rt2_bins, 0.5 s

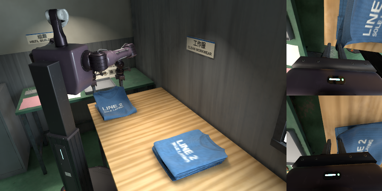R 587 -78 141, 8 7 -99, -72 -68 -11, 21. L 422 100 143, 8 7 -99, -73 -68 -11, 21. Base. Camera -895 -870 842, 84 33 -44, 34 -94 -6

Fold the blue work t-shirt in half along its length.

0 124 125 128 128 129 128 227 126 126 128 128 128 128 229 128 128 128
